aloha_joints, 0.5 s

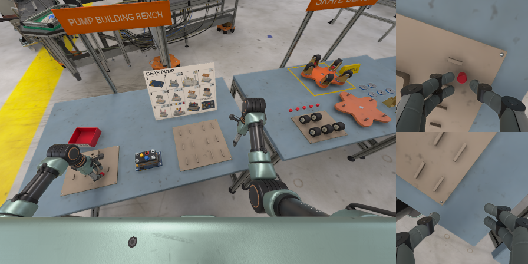R joints 21 -4 87 -3 -108 36, 523 -212 122, 0 0 -100, 81 -59 0, 69, tips 0 -44 146, 12 43 147, -12 43 146. L joints -12 48 91 47 -76 30, 370 502 42, 4 2 -100, -88 -48 -4, 23, tips 0 21 146, 12 -20 147, -12 -19 146. Torso joints 886. Base. Head 0 56. Camera 123 3 777, 56 0 -83, 0 -100 0
[-0.210, 0.839, 1.582, 0.814, -1.331, 0.516, 0.18, 0.000, 0.021, 0.146, 0.012, -0.020, 0.147, -0.012, -0.019, 0.146, 0.359, -0.063, 1.524, -0.057, -1.878, 0.630, 0.55, 0.000, -0.044, 0.146, 0.012, 0.043, 0.147, -0.012, 0.043, 0.146, 0.886, 0.000, 0.000, 0.000, -0.001, 0.981]

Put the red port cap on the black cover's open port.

[-0.204, 0.821, 1.553, 0.805, -1.316, 0.496, 0.18, 0.000, 0.020, 0.146, 0.012, -0.019, 0.146, -0.012, -0.019, 0.147, 0.360, -0.063, 1.524, -0.057, -1.878, 0.630, 0.55, 0.000, -0.044, 0.146, 0.012, 0.043, 0.147, -0.012, 0.043, 0.146, 0.886, 0.000, 0.000, 0.000, 0.002, 0.981]
